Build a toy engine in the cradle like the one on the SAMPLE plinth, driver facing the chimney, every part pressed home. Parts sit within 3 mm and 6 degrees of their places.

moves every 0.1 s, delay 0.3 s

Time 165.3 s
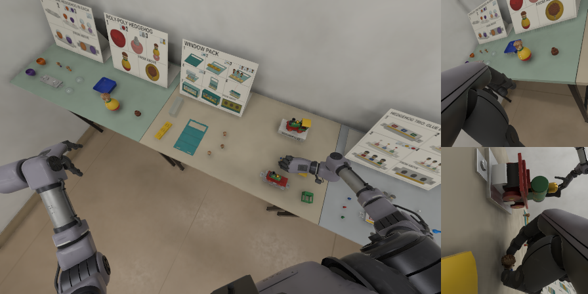C569 R587714315465568565406480470009t515529625i522564626m505543574r489540566l473538560e627625238 L366655298500600500537500407096t515512623i526394624m505394625r484394622l460398603e416632211

Rm500500498l500501498
hold
Rm500500499r500501499
hold
hold
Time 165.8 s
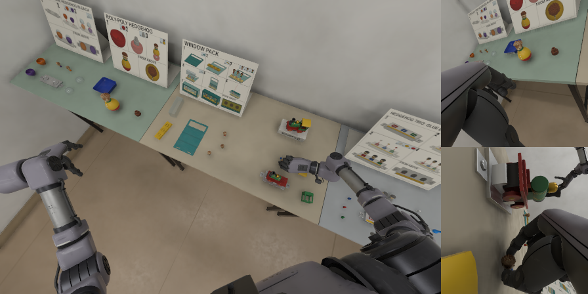C569 R587714315465568565406480470009t515530624i522564626m505544571r489540563l473538557e627625238 L366655298500600500537500407096t515512623i526394624m505394625r484394622l460398603e416632211

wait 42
R500498500
R500495500
R500490500
R501487500499500499500
R500485502491505496500
R498485503482510493500
R496487504479512493500
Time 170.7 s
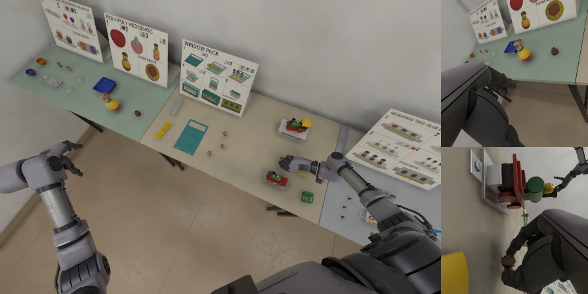C569 R587712315465568565406481470009t515530624i522564626m505544571r489541562l473538557e629624238 L366655298500600500537500407096t515512623i526394624m505394625r484394622l460398603e416632211

R496491505478512493500
R497494506477513494500
R498495506477514495500
R499496506476514496500
R500498506476513497500
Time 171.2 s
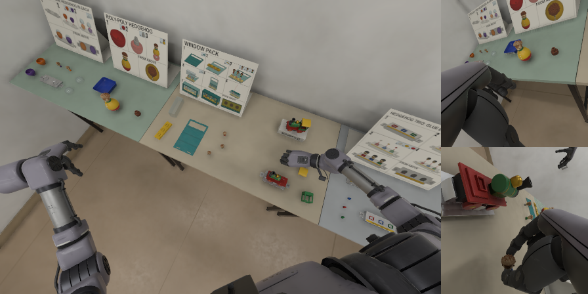C569 R587706316483588545401486491009t515530624i522564626m505544570r489541562l473538557e635617237 L366655298500600500537500407096t515512623i526394624m505394625r484394622l460398603e416632211

R500500506476513499500
R499500506476513500500
R500501506476513501500
R501502507476512502500
R501504507476513503500
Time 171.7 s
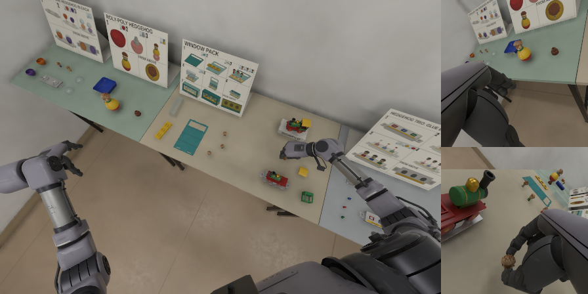C569 R587705318495600505402494519009t515530624i522564626m505544570r489541562l473538557e629623242 L366655298500600500537500407096t515512623i526394624m505394625r484394622l460398603e416632211

R500505506477512504500
R501507504479511505500i500499500
R501508504483509505500t500499501i500501501m500500504r500499504l500499503
R500505503491505502500t500502501i500498501
Rt500503500i500496500
